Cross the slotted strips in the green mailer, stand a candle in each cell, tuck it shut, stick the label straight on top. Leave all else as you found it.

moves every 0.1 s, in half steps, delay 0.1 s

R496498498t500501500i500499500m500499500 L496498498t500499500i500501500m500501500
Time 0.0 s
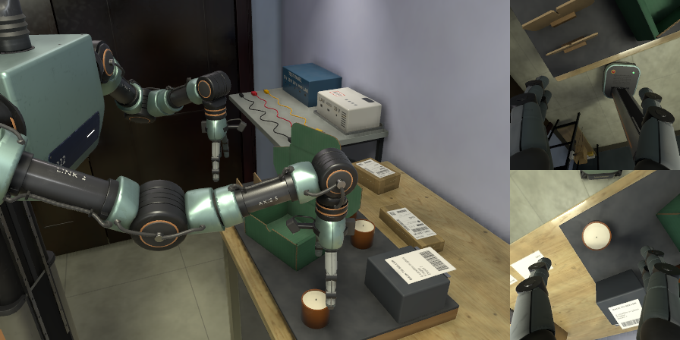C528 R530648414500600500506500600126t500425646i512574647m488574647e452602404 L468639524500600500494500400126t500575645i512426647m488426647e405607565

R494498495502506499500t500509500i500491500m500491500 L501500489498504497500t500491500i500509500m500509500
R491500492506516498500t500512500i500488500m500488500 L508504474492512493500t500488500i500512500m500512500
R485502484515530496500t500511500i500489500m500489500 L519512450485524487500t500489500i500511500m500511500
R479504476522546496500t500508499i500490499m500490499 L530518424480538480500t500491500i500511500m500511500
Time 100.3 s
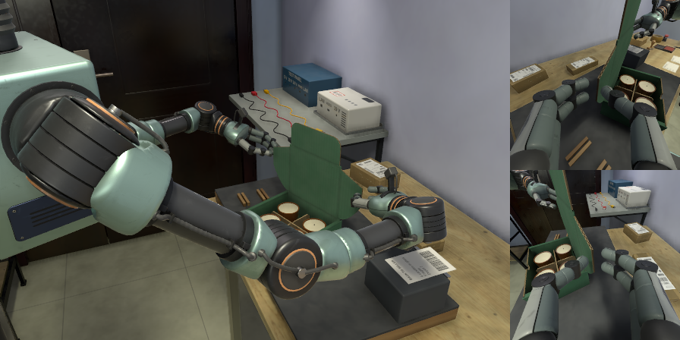C528 R560633466477534591597500524016t500483645i512517646m488516647e503603375 L506633532585534460457500410015t500516646i512484646m488484646e404603495

R484498515t500502500m500499500 L513498480t500498500i500501500m500501500
R487498510i500499500m500498500 L506498485t500496499i500503499m500503499
Rt500504499i500497499m500496499 L501496492t500503501i500500501m500499501
Rt500500501i500499500m500500501
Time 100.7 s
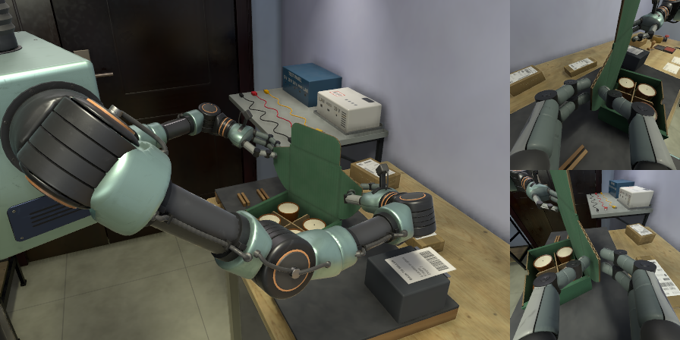C528 R557633470477534591597500524013t500485645i512515646m488514646e501604376 L509634529585534460457500410009t500513645i512486646m488487646e405604493

R496498498m500501500 Lt500503501
Rt500502501i500498501m500497501 Lt500497500i500504500m500504500
Rt500505500i500497501m500495500 Lt500496500i500506500m500506500
Ri500496501 Lt500495500
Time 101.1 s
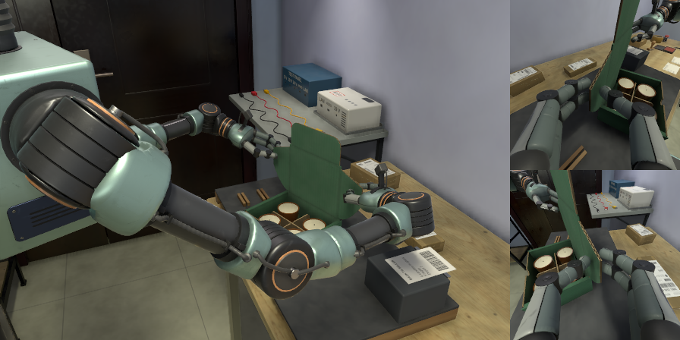C528 R557633470477534591597500524008t500487646i512513647m488512647e501604376 L509633528585534460457500410008t500513645i512488647m488488647e405604493

Rt500505500i500495500m500494500 Lt500496501i500505500m500506500
Rt500500499i500494500m500499500 Lt500496501i500506500m500501500
Ri500494499m500499499 Lt500498499i500502499m500503498
Rt500502499i500499499m500496498 Lt500495497i500503498m500506497
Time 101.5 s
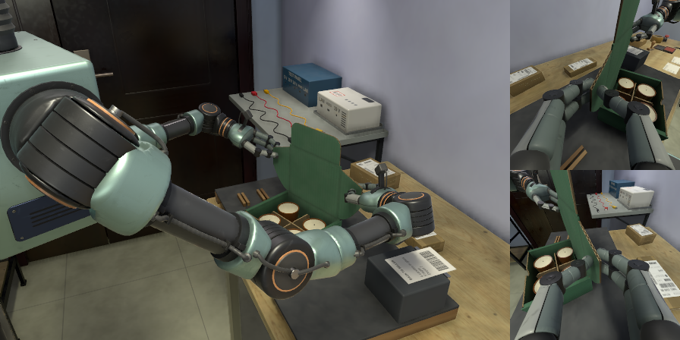C528 R557633470477534591597500524003t500489645i512508647m488510648e501604376 L509633528585534460457500410002t500510646i512493647m488489648e405604493

Rt500506499i500498499m500494498 Lt500494496i500504497m500508497
Rt500509497i500497498m500493498 Lm500507497
Rt500509497i500496498m500492498 Lt500493497i500505499m500508498
Ri500495498m500492497
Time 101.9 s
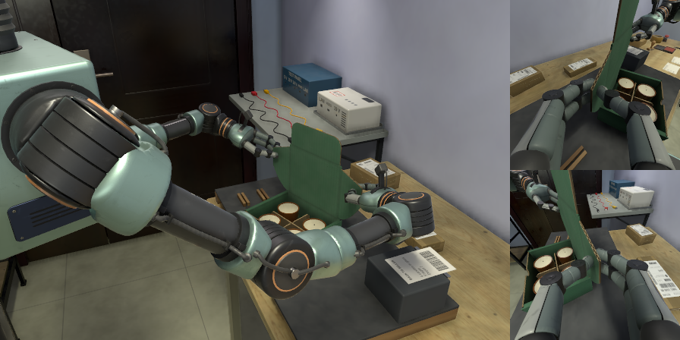C528 R557633470477534591597500524001t500490645i512507646m488509647e501604376 L509633528585534460457500410001t500510645i512494646m488491647e405604493

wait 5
L498496497
hold
hold
R492498496500504500500t500510496i500494497m500491496 L494496492500498500500t500490495i500505497m500508496
R487498493500508500500t500510495i500493497m500490496 L489498486500492500500t500489495i500506497m500509496
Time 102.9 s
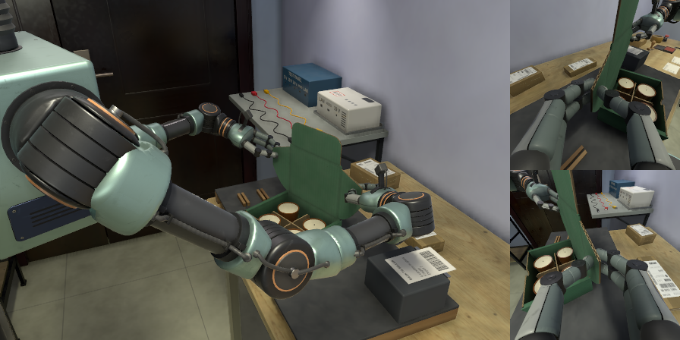C528 R557633470477534591597500524000t500491645i512507646m488509647e501604376 L509633528585534460457500410000t500510645i512494647m488492647e405605493

R473498488500514500500 L482498476499484498500
R462500484503520500500 L477498467499478498500
R454502483503526500500 L475500458498476497500
R450502488504526502500 L477502454499474496500
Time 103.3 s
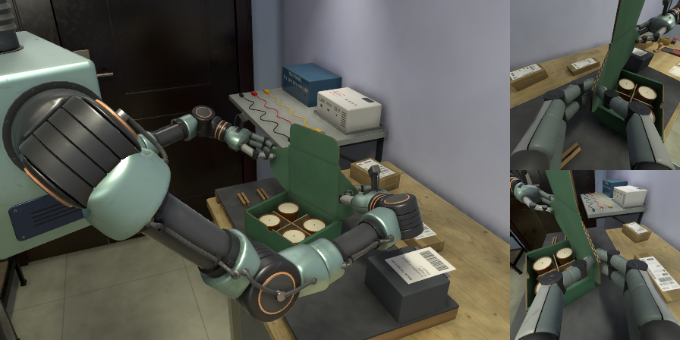C528 R552634467488534593599500513000t500492645i512506646m488509647e491615367 L505634524589534470468500405000t500509645i512494646m488491647e394615484

R447504493506528501500 L481504449498472494500
R448506498506528501500 L487506447498472494500
R447510500506526501500 L488508449498474494500
R448512502507524499500 L491510449499476493500
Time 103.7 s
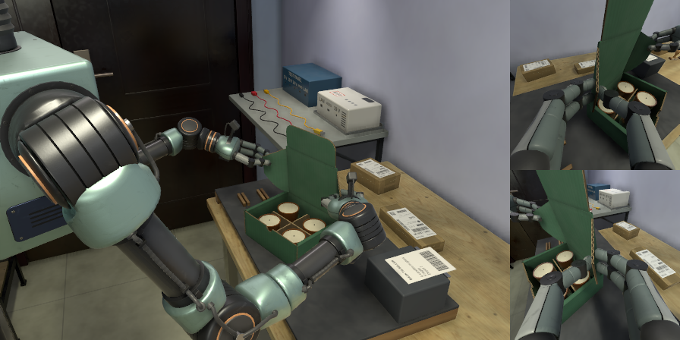C528 R543635466506531595600500493000t500491645i512507646m488507647e475624361 L502635516594531488487500401000t500509645i512494646m488493646e385624469

R451514505509522498500 L495514451499478493500
R455518507509520498500t500511495m500494497 L497516454499480493500
R458520507507516499500 L500518457499484493500
R456522509507514499500 L500520457499486493500m500506498
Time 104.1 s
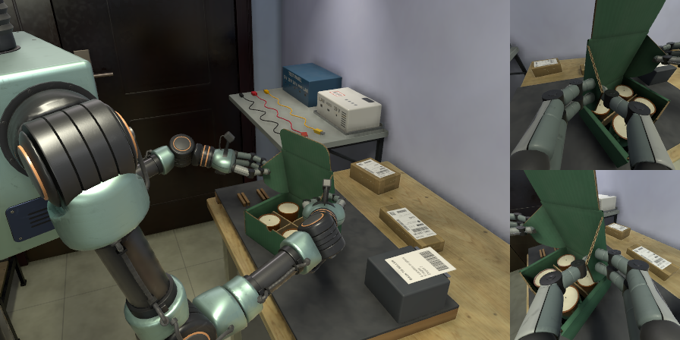C528 R536637466520526594598499479000t500490646i512508645m488506646e462627360 L501637508596526501501500400000t500510646i512493646m488494646e383627457

R459526506507510499500 L498524461500490490500
R462532504509506498500 L496530465500492490500
R467536500509502498500i500488496m500489496 L492534471500498490500
R472538496510498497500 L489538476500502490500
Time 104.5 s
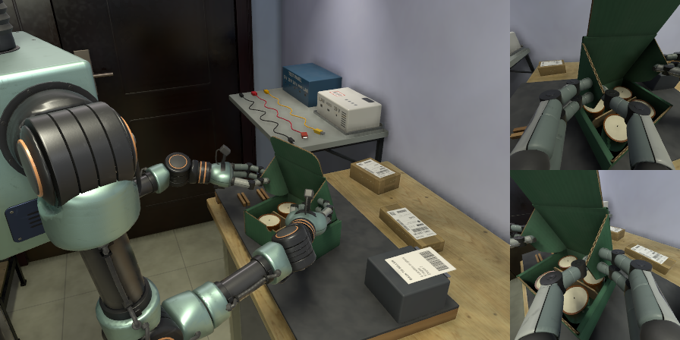C528 R529642466531518593595500469005t500490646i512514648m488510647e448628361 L499642501598518512512500401005t500511646i512487648m488491647e380628443

R477540493510494497500 L487538480500504490500i500515495m500511496
R480540490509494498500 L486538485500506490500
R484536489506494498500 L486536488501506492500
R489532489506494498500 L487530493499504493500
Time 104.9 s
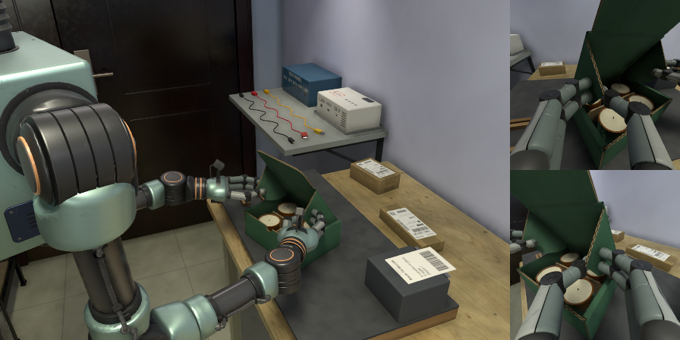C528 R526648464532511594595500468005t500490646i512514648m488511648e447628359 L497648499599511512513500401005t500510646i512487648m488490648e378628442

R494524492504496499500 L489522496499504496500
R495516494503496500500 L493516498500504497500
R495510496 L495510496i500511496m500512494
R496506498
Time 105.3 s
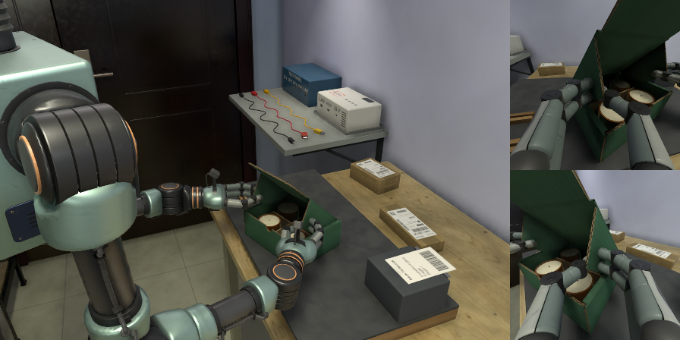C528 R525652462531507595595500469003t500491645i512512647m488511648e447628357 L495652499599507512512500401003t500510645i512490648m488490648e377628443

Ri500490496m500486494
L498502497
L497498500500500500500
hold
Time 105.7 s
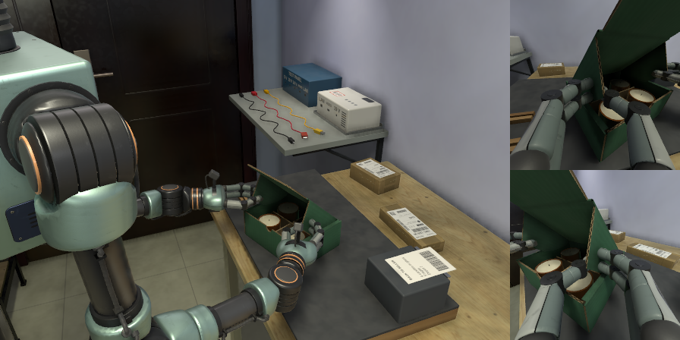C528 R525653462531507595595500469003t500491645i512511647m488511648e448628357 L495652499599506512512500401003t500510645i512490647m488491647e376628443

hold
hold
L497498500500500500500
hold
hold
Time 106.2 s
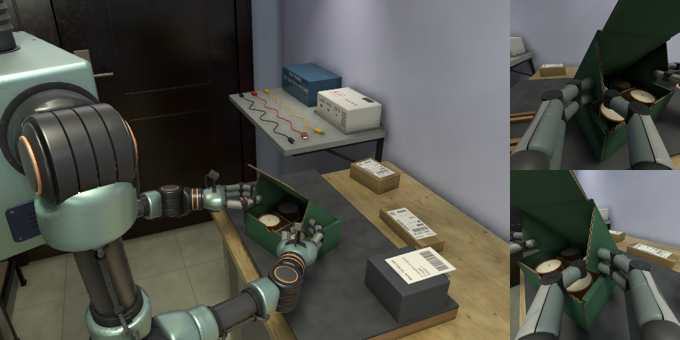C528 R525653462531507595595500469003t500491645i512511647m488511648e448628357 L495652499599506513513501401003t500510645i512491647m488491647e377628443

hold
Li500509497m500510496
Lt500495498i500504498m500505498
Lt500501500i500499500m500499500
Lt500502500i500498500m500498500
Lt500503500i500497500m500497500
Li500497500m500497500
Ri500491497m500486494
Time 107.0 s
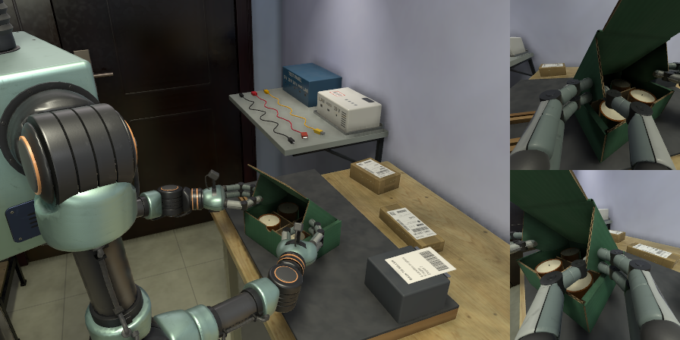C528 R525653462531507595595500469003t500491645i512511647m488511648e448628357 L494652499599506513513500401009t500514646i512488647m488488647e376628443

Li500498500
Li500500499
L495500496500502500500t500508500i500492500m500492500
L491502492498504501500i500492500
L483500485i500493500
L476496478t500500499i500500499m500500499
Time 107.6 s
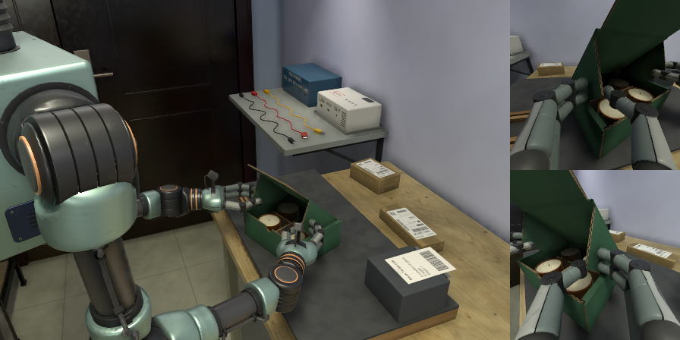C528 R525653462531507595595500469003t500491645i512511647m488511648e448628357 L493653497599507511511500401024t500521646i512480647m488480647e375628443

L473490481500504503500t500506500i500494500m500494500
L474482490501508504500t500514500i500486500m500486500
L482462509506520508500t500518500i500482500m500481500
L492442529510530513500t500514500
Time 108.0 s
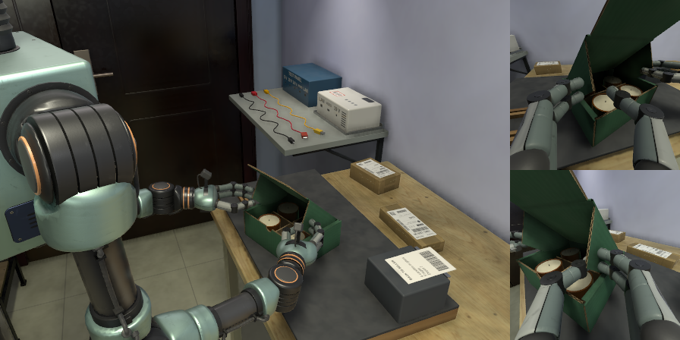C528 R525653462531507595595500469003t500491645i512511647m488511648e448628357 L489651495599509507507500400039t500529646i512473647m488473647e371628441

R496502501 L503424546512538519500
L508410552513540523500
L516406543514540527500m500499500
L526406528516538531500
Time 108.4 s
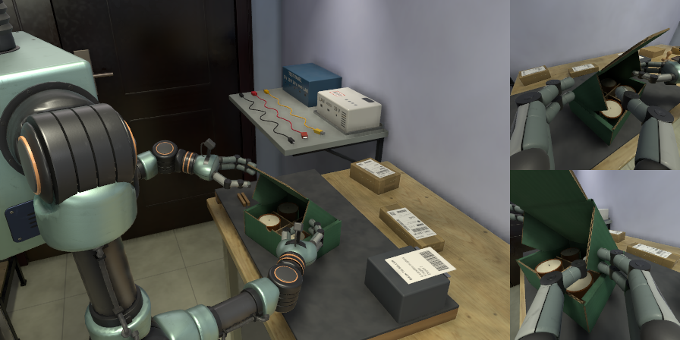C528 R525653462531507595595500469003t500491645i512511647m488511648e448628357 L490633504594526479476509403061t500539646i512462647m488461647e374626466

L541422501517536532500
L556434477520538533500
L562456452516538531500
L567470436514536527500
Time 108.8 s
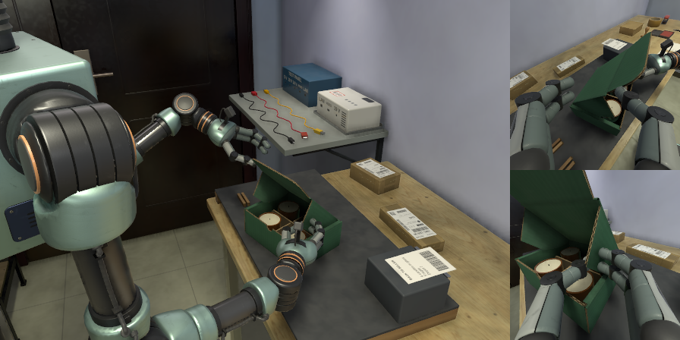C528 R525652461531507595595500469004t500491645i512514648m488510647e448628357 L498621503580547463453512413060t500538645i512462647m488461647e390621476

Ri500485495m500489496 L560486434510530523500
L547496443507520515500t500503501
L528504461503510508500t500504501
L516506478
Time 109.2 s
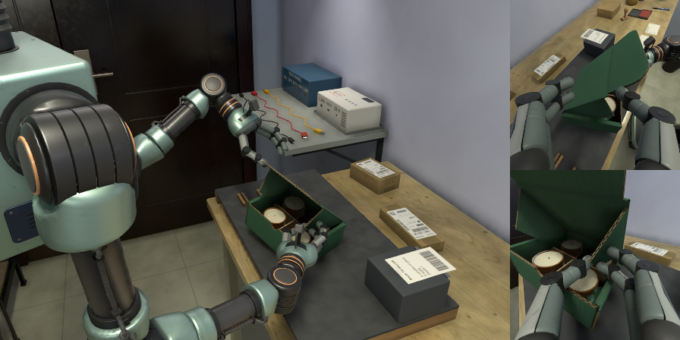C528 R526653460532507594595501467009t500491646i512526650m488507647e447628356 L506618493564561453435509424062t500540645i512462647m488461647e411613475

Rt500504498i500485495m500496498
Ri500496499m500497499 L502502493
Rt500503499m500496499 Lt500499500
Rt500504498i500496499m500496498 Lt500498500
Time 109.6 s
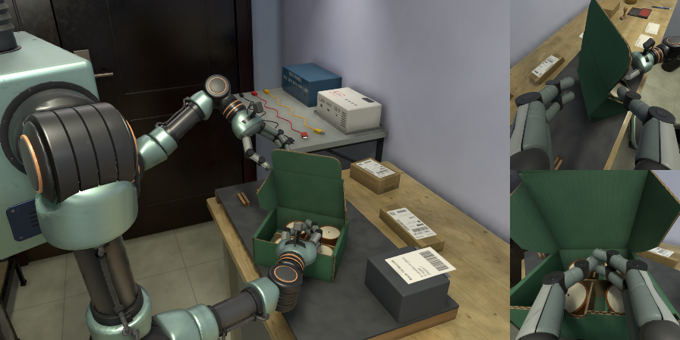C528 R525653462530508595595500470000t500496643i512505645m488504645e448629357 L508619492564561453435509424063t500541646i512462647m488461647e413612473

Rt500505498m500495498
Rt500506497i500495498m500494497
Rt500504499i500497499m500496499 L497498500
Rt500499500i500501500m500499500
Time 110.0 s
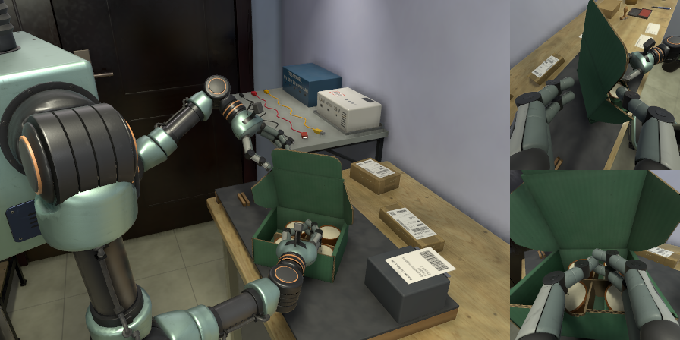C528 R525653462530508595595500470000t500496643i512504645m488503645e448628357 L508619491564561453435509424061t500540646i512462647m488461647e413613472

R496498495498498497500t500497501i500503501m500502501 L496494501
R490496490492494493500t500490502i500509501m500509501 L491490505
R484496482485488487500t500485502i500513501m500515501 L482484509
R478496479477484480500t500486502i500513501m500515501 L475478514t500497500i500503500m500503500
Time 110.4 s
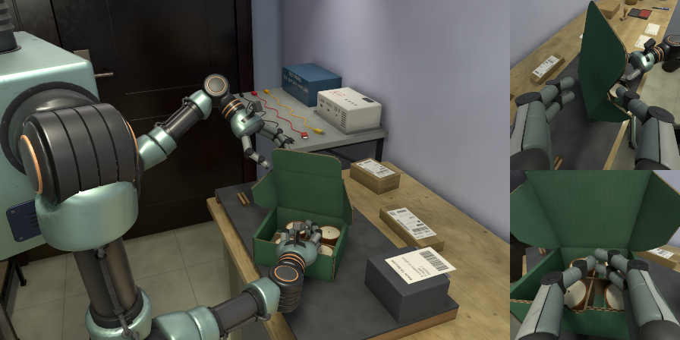C528 R523653460526511596597494474005t500488645i512511646m488510646e448629355 L507618492564561453435509424061t500540646i512462647m488461647e412613473

R476496476473480475500t500491500m500510500 L467478513t500489500i500511500m500511500
R476494476472478476500 L463484508499498498500t500488500i500512500m500512500
R480494477472476476500 L457502493495496496500t500488500i500512500m500512500
R481492479469474476500 L452518477491496495500t500492500m500508500
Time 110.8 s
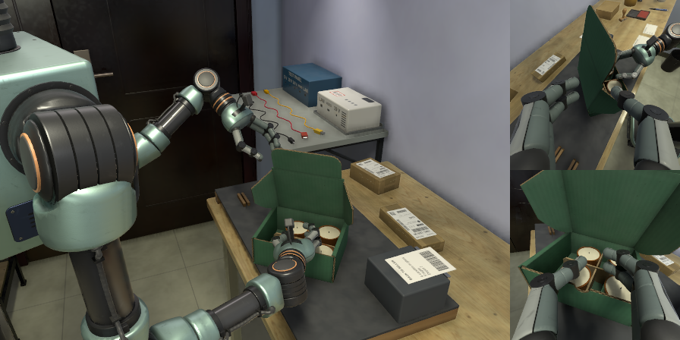C528 R519653456515527595596474492023t500479645i512520647m488520646e449628349 L500615494565559453437509423040t500529646i512472647m488472647e406615475

R483494481470474478500 L446528466489494493500t500496499i500504499m500503499
R485494484470474478500 L445532462489494493500t500498500i500502500m500502500
R486496488470472478500 L444534460488494491500t500498500i500502500m500502500
R488494491470472478500 L444534457488496491500t500494499i500504499m500505499
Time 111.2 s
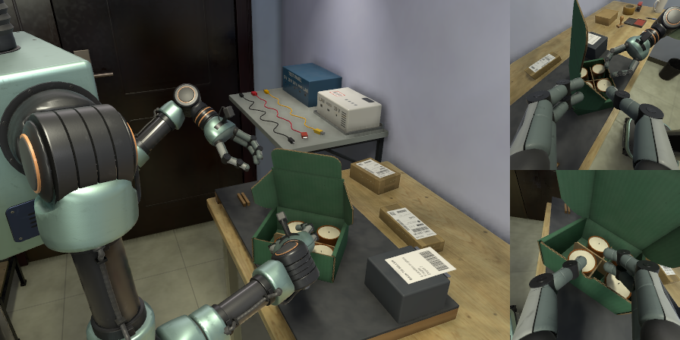C528 R515652452503545589590460517024t500479645i512520647m488520646e453628349 L489621486570552452440506420031t500524645i512476647m488476647e391623469

R491498495471472479500 L449536456488496491500t500497500i500504500m500504500
R492498496471470479500 L452538454489498493500t500496499i500503499m500503499
R493502498470470480500 L462542451491498492500t500500501i500500501m500500501
R493502501471470479500 L474546450492496493500i500500501m500501500
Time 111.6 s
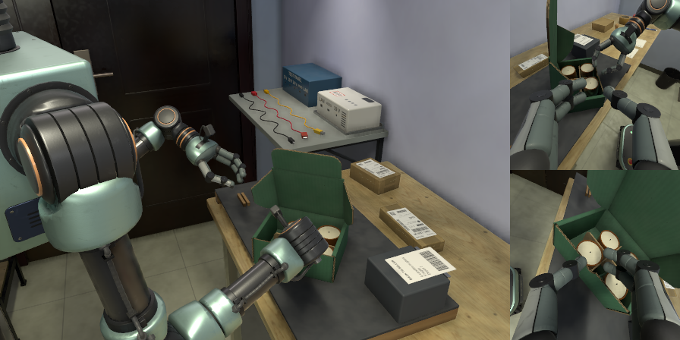C528 R514653451495560580579454540024t500479645i512520647m488520646e456628353 L481628478574546450442504418024t500520645i512480646m488480646e379626462

R495504504471468479500 L489554450491496495500
R497504502473468481500 L503556455492498496500i500501500m500501500
R498508504475472484500 L521556461495498496500
R498512504479474486500 L534554469495498496500
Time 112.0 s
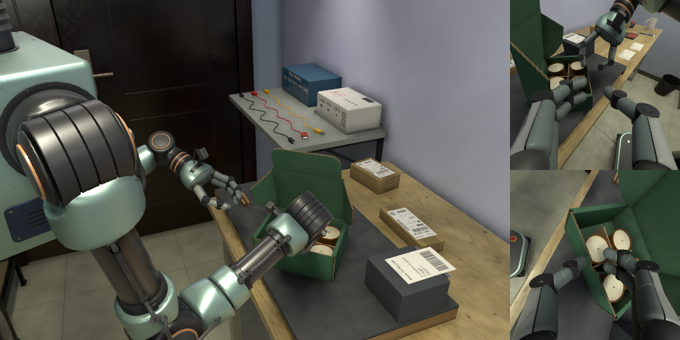C528 R513655452488577563559454567024t500479645i512520647m488520646e460627366 L480640468577540450445502417024t500521646i512480647m488480646e374628448

R498520501486480488500 L543554474495498496500
R497524500494490495500 L544546481498500497500
R497522500 L536536485499500498500
R499514498499500498500 L525522490499500498500
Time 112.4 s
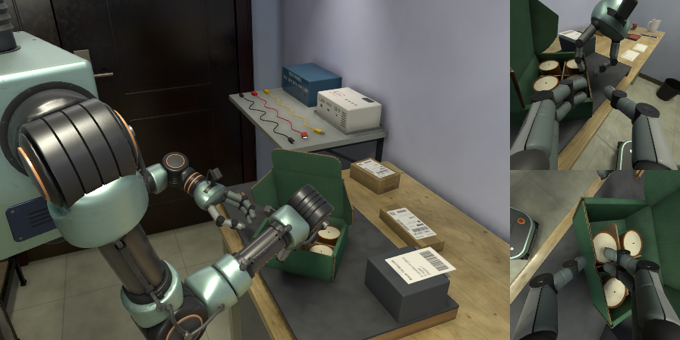C528 R513659452487582556550456575024t500479645i512520647m488520646e460626369 L488650464578536449445500417024t500521646i512480647m488480646e380628443

R499508498 L512512493
hold
hold
hold
hold
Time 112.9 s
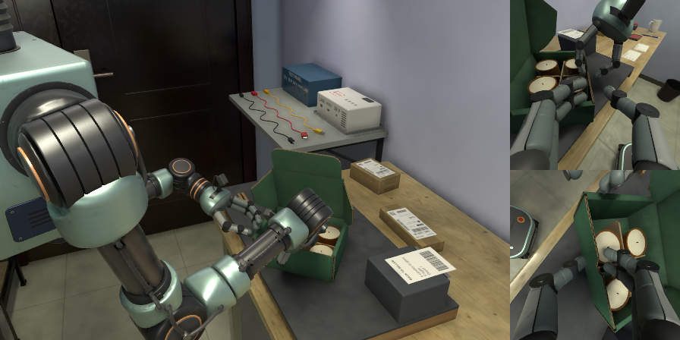C528 R513661452487582556550456575024t500479645i512520647m488520646e460626369 L491652463578536449445500416024t500521646i512480647m488480646e384628443

hold
L500498500
L500500503
hold
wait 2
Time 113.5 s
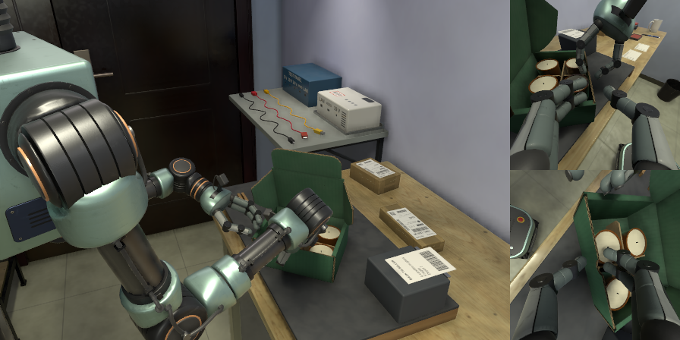C528 R513661452487582556550456575024t500479645i512520647m488520646e460626369 L491652464578536449445500416024t500521646i512480647m488480646e384628443

R498502497 L499500498
R498506497 L499504498
R498510497 L499508498
R498510497 L498512501
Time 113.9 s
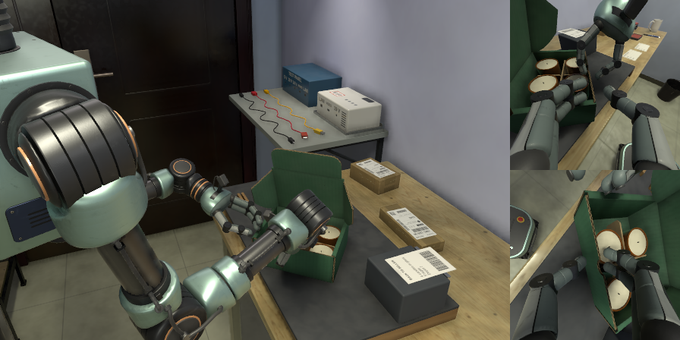C528 R513662452487582556550456575024t500479645i512520647m488520646e460626369 L491653464578536449445500416024t500521646i512480647m488480646e384628444

R498510497 L498512501
R498510497 L498510501
L499508498
hold
